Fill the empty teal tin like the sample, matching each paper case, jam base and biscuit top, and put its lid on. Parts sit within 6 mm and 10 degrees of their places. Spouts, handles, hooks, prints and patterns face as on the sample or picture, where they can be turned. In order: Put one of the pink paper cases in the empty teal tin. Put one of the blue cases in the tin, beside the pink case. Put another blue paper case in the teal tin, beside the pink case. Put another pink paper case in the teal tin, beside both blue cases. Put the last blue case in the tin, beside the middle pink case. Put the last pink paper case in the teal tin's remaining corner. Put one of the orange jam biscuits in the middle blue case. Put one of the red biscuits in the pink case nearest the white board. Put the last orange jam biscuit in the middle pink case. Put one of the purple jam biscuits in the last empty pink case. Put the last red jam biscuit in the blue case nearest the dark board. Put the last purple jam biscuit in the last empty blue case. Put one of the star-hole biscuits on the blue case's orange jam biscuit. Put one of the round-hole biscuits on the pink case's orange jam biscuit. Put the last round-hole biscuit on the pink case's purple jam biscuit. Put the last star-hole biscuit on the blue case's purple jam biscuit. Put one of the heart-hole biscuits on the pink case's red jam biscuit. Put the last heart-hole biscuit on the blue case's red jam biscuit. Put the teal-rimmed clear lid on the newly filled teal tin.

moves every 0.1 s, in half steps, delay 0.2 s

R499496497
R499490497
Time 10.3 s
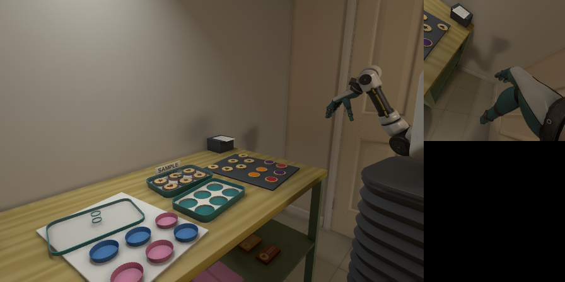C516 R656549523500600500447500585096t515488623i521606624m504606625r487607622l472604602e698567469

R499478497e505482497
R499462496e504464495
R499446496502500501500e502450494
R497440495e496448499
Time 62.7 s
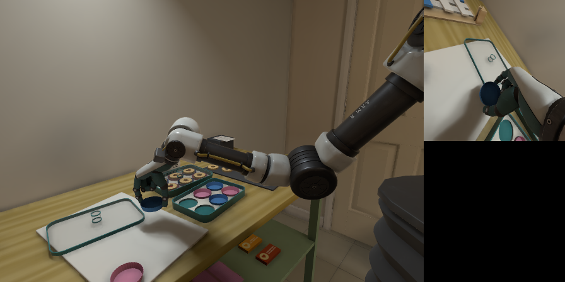C516 R460582399500600500403500523041t516508625i515583626m506543568r490542561l478540555e562552377

R567506578498468499500t499504500
R562516572499472502500
R546526551499480502500
R528532530498486499500
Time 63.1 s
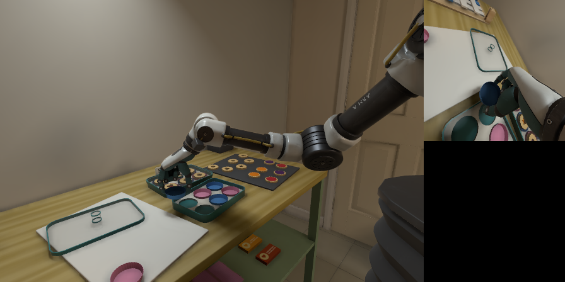C516 R474584415500600501400500499041t516508625i515583626m506543568r490542561l478540555e577542397

R513524511
R504512501500498500500
hold
hold
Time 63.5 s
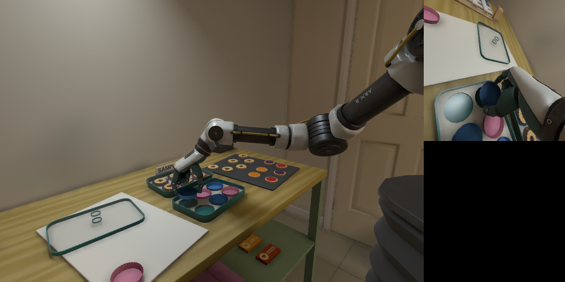C516 R479589421500600500400500490041t515508625i515583626m506543568r490542561l478540555e579540400

hold
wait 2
R499496496
hold
hold
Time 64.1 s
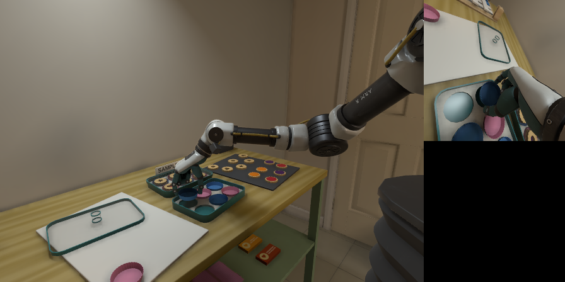C516 R479590421500600500400500490041t515508625i515583626m506543568r490542561l478540555e579540400

hold
R499508497
R499520497
R499526497
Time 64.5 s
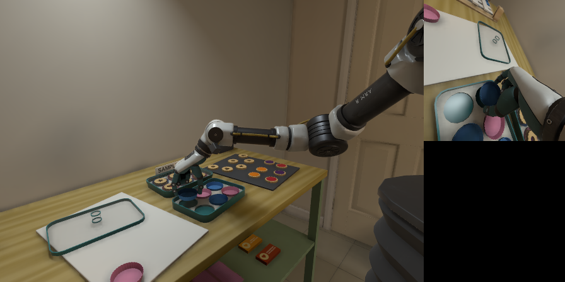C516 R479590421500600500400500490041t515508625i515583626m506543568r490542561l478540555e579541399

R498526499
R501520498
R501512498
R503504499
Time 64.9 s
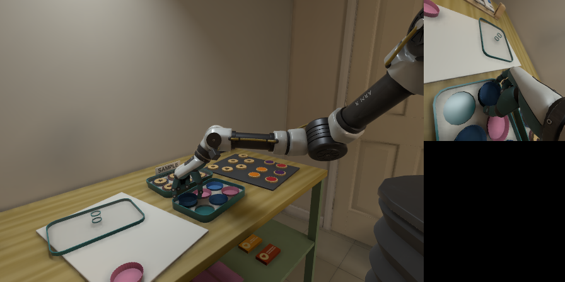C516 R478596421500600500400500490041t515508625i515583626m506543568r490542561l478540555e577543396

R501500498
hold
hold
R501496498t500502500i500498500
R501492498t501500500i501500500
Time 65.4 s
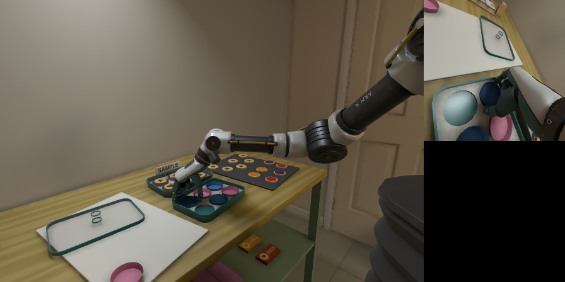C516 R479597421500600500400500490041t515508625i515583626m506543568r490542561l478540555e577543396

R501478498t500498500i500502500
R500460494t500498500i500502500
R495442477
R488434456
R478446427t500501500i500503500m500500503r500500502l500500502
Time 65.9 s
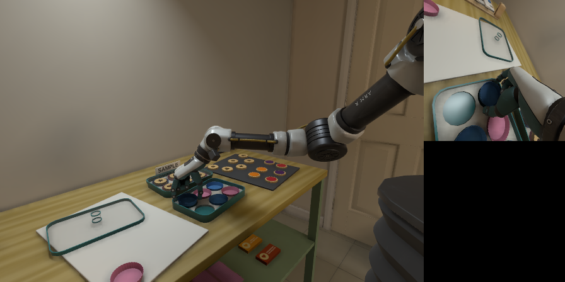C516 R478592421500600500400500490044t516506625i515585626m506543568r490542561l478540555e578541398

R469466405t499500500m500500504
R465484391m500500505
R464492389t500499500i500501500r500500502l500500502
R464496389m500500502r500500502
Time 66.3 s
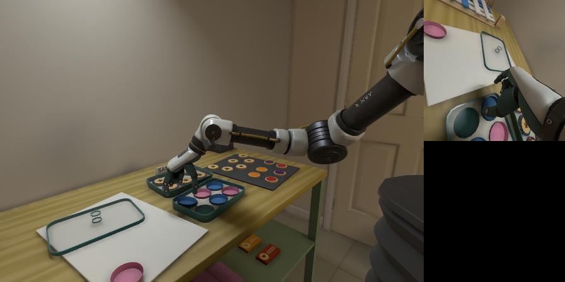C516 R473583405500600500400500491045t515506625i515588626m506543571r490541562l478540557e574548390

R464496389l501500501
R465496387r500499501
R466496389r500499501l501499501
R466498389
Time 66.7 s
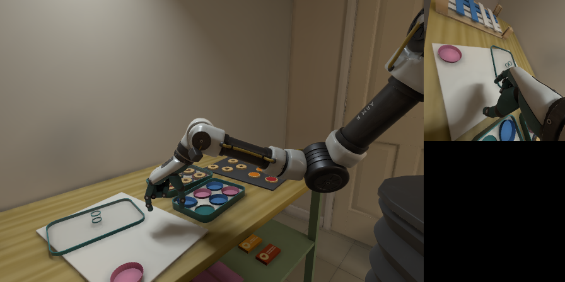C516 R466583382500600500400500491046t515505625i515588626m506543574r490541564l478540558e564557369

R467500392r500500501
R467508392r500500501
R469516399
R477528425
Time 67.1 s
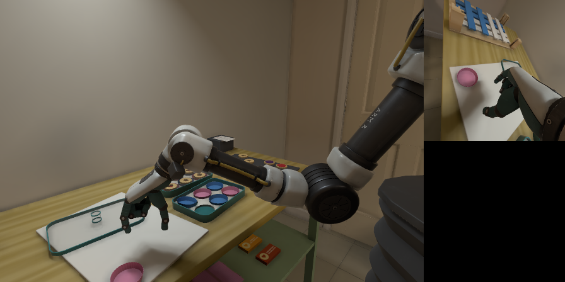C516 R458583360500600500400500491046t515505625i515588626m506543574r490541566l479539559e556559346

R486534453
R496526480
R501512492
hold
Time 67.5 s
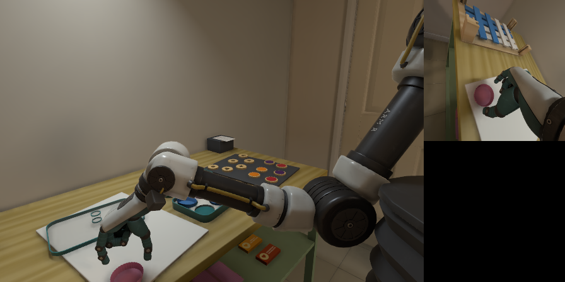C516 R454590346500600500400500490046t515505625i515588626m506543574r490540566l479539559e554558336

hold
hold
R503506499
R504516499
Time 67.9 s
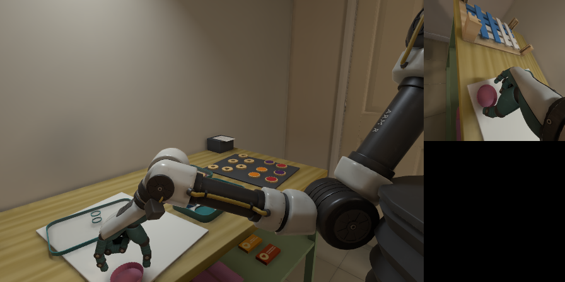C516 R454591346500600500400500490046t515505625i515588626m506543574r490540566l479539559e554558336

R506522500
R504520499
R503516499
R501510498
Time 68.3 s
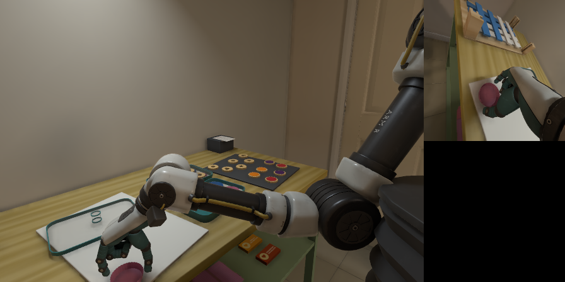C516 R454595346500600500400500490046t515505625i515588626m506543574r490540566l479539559e555559336

hold
hold
hold
hold
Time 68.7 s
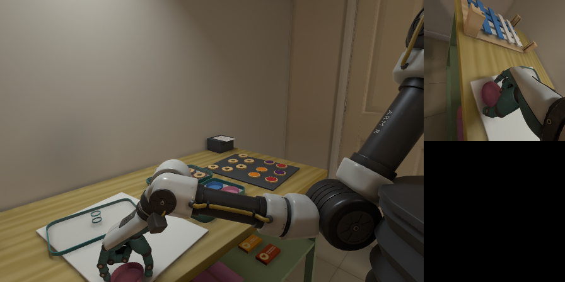C516 R454597346500600500400500491045t515505625i515588626m506543574r490540566l479539559e556559336

hold
Rt500502500i500496500
hold
Ri500496500
Rt500502500i500497500
hold
Rt500499500i500499500
Rt500502500i500497500m500500498r500500498l500500498
Rm500500497r500500497
Rt500503500i500497500m500500497l501500497
Rt500503500i500497500m500500497r500500497
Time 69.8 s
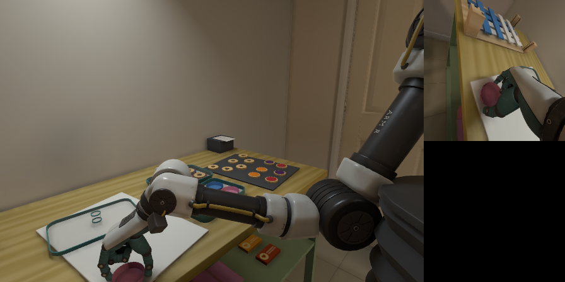C516 R454597346500600500400500490042t515506625i515584626m506543572r490540564l478539558e556559336

Ri500496500l500501498
Rt500503500m500500498r500501498
hold
R503494499t500504500
R503480499
R504462499
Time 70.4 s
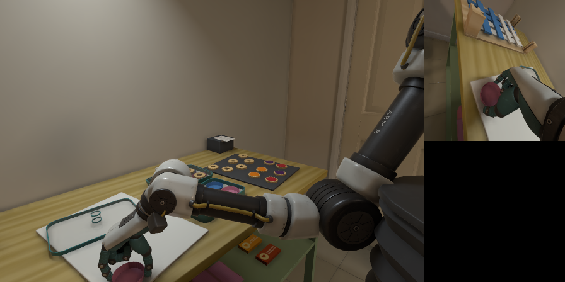C516 R454597346500600500400500490041t515507625i515583626m506543568r490541561l478540555e556559336

R509442511
R520434528
R535444554
R550462578
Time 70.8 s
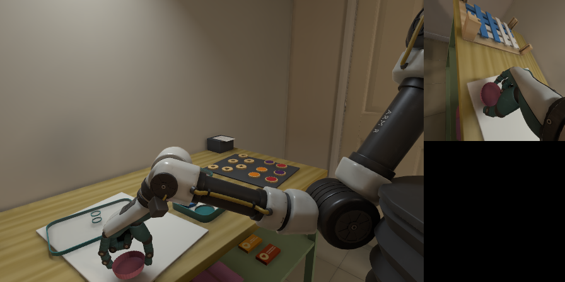C516 R456587349499600500400499491041t515507625i515583626m506543568r490541561l478540555e555559338

R558480589
R560490592
R558494591
R558496591
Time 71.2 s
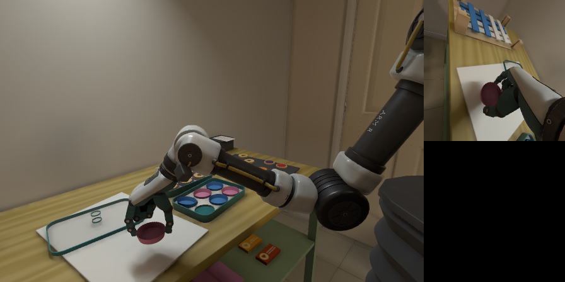C516 R467582367500600500400500491041t515507625i515583626m506543568r490541561l478540555e564561357

R558496591
R558496591
R558498591
R558500591
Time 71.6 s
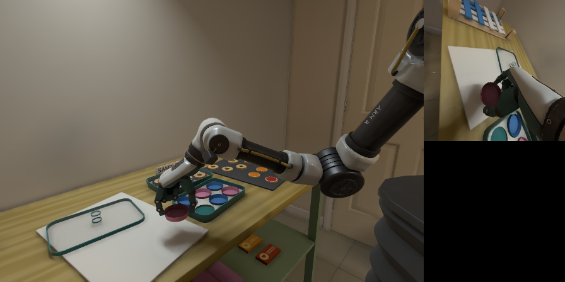C516 R478582386500600500400500490041t515507625i515583626m506543568r490541561l478540555e579554383

R556506589501498498500
R551514581
R538526562500500500500
R523532537
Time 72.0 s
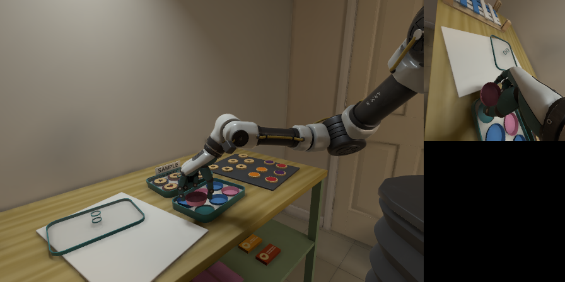C516 R490584405500600500401500489041t515507625i515583626m506543568r490541561l478540555e594535405

R511526517
R503512503
hold
hold
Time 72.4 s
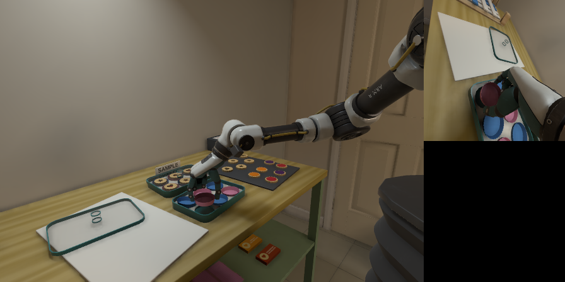C516 R493590410500600500401500490041t515507625i515583626m506543568r490541561l478540555e597532408

R501498498
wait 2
R499508497
R497520497
R497528497
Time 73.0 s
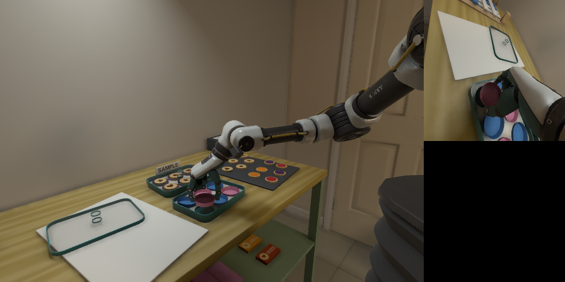C516 R493590410500600500401500490041t515507625i515583626m506543568r490541561l478540555e597533407

R497528497
R499522497
R501514498
hold
